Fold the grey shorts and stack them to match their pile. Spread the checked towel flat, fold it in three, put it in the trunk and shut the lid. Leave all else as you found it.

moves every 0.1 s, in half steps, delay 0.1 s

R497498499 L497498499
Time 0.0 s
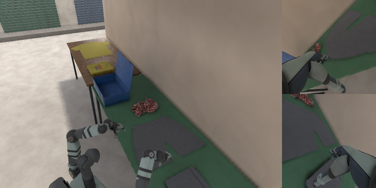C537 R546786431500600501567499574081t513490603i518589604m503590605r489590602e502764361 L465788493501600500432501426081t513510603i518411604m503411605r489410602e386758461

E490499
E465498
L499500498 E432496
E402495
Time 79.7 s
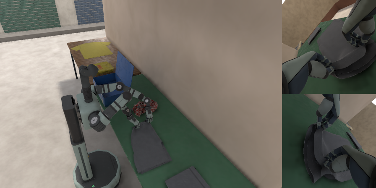C537 R496828550504600505583500444000t515538602i519550606m503547605r489543602e475726534 L524820562494600498464500593000t516461601i517448606m503451605r489456602e455746601

R495500502498500499500t498490503i498500500m500503501r500507500
R495500502t498488503i499501500m500504501r500507500 L496496500
R495498502499502497500t498488502i500503500m500505501r500505500 L496496500
R495498502499502497500m500503500
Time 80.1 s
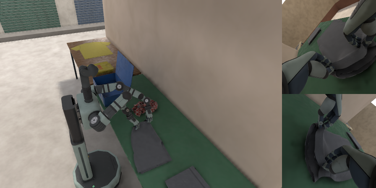C537 R496829551505600505583499444011t513528605i517551606m503551606r489551602e475726535 L524820562494600498464500593000t516461601i517448606m503451605r489457602e455745601

R495498502t500495500i500504500m500504500r500504500 L496496500
R495498502498500499500t500501499i500501499m500501499r500501500 L496496500
R495498502t500499500i500504500m500503500r500504500
R494500504499502497500t500500499i500502500r500502500 L496496498
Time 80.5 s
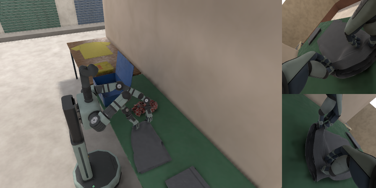C537 R495828551506600504582497443019t512522605i517554605m503555605r489554602e474726536 L524819562494600497464500593000t516461601i517448606m503451605r489457602e455745601

R494500504t500496500i500505500m500505500r500505500
R493498501t500498500i500502500m500502500r500503500 L496496500
R493498501498500499500t500495500i500505500m500505500r500505500
Rt500498500i500502500m500502500r500502500
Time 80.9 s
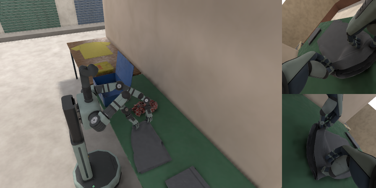C537 R494828552507600503582496442025t512520605i517558605m503558605r489559602e473727538 L524819562494600497464500593000t516461601i517448606m503451605r489457602e455744601

R495500502498502499500t500495500i500505500m500505500r500505500
R492500503t500499500i500501500m500501500r500501500 L498496499
R492498503499500497500t501496500i500504500m500504500r500504500
R493498501499500497500t501498500i500502500m500502500r500501500 L496496500
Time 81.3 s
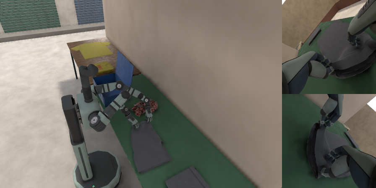C537 R493829553507600502581495442033t512517605i518562605m503562605r489563602e472727539 L524819562494600497464500593000t516461601i517448606m503451605r489457602e455744601

R493498501t500495500i500505500m500505500r500505500
R492500503498502499500t500498500i500501500m500501500r500502500
R494500504t500495500i500504500m500504500r500505500
R495500502t500498500i500502500m500501500r500502500
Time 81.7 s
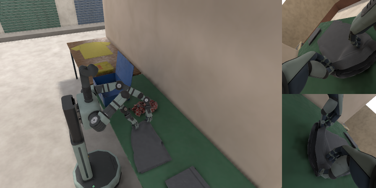C537 R492829553508600500581493441040t512513605i518566605m503566605r489566602e470728540 L524819562494600498464500593000t516461601i517448606m503451605r489457602e455744602

R496498500t500495500i500505500m500505500r500505500
Rt500493500i500507500m500507500r500507500
hold
hold
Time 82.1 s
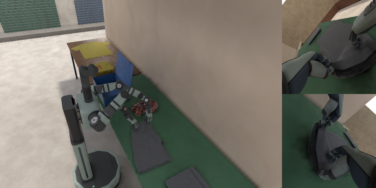C537 R492828554508600500581493441052t512507605i518572605m503572606r489573603e470728541 L524819562494600497464500593000t516461601i517448606m503451605r489457602e455744602

Rt500498500
hold
R497500501t500501500i500499500m500499500r500499500 L498498499500502500500
R500500506t500501500 L498500499500508500500
R502502510t500503500i500497500m501497500r500497500 L498502499499514502500
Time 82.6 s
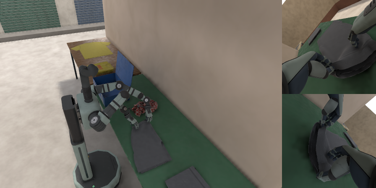C537 R492829554508600500581493441057t512504605i518574605m503574605r489575602e470728541 L524819562494600497465500594000t516461601i517448606m503451605r489457602e455744601

R503504512t500504500i500498500m501499500r500497500 L497502501499518502500
R503508512t501511500i500494500m500497500r500495500 L499504502499520502500
R501510509t500501500i500498500m500497500r500498500 L499506502499520502500
R498512504t500499500m500499500r500497500 L498508499500514500500
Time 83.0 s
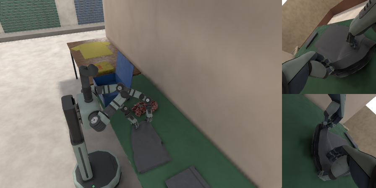C537 R493830557508600500581493441047t513511605i518570605m503571606r489570602e469730542 L524820562492600498478500598000t516461601i517448606m503452605r489457602e456754598

R498514499t500505500i500496500m500497500r500494500 L497508501
R498514499t500501500i500498500m500498500r500499500 L497506501500502500500i500520492
R498512499t500503500i500498500r500497500 L497504501
R498510499t500498500r500501500 L497502501
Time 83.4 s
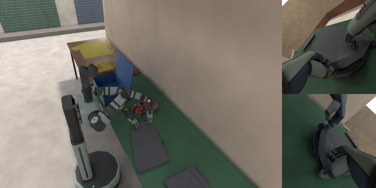C537 R493833557509600500581493441043t513513605i518568605m503569606r489567603e470733543 L524822563492600498483501598000t518461602i521449606m503452605r489457602e456758597

Rm500499500 L496500500
R498502499500500500500m500499500
Li491517493m500507497
hold
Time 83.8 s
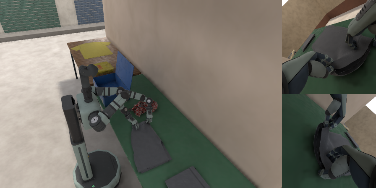C537 R493834557509600500581493441044t513511605i518568605m503568605r489567602e470733544 L524822562492600498483501598000t516458601i526451606m503453604r489457602e456758597

hold
Lt502483491i494519492r500501500
L496496500
Li497521491
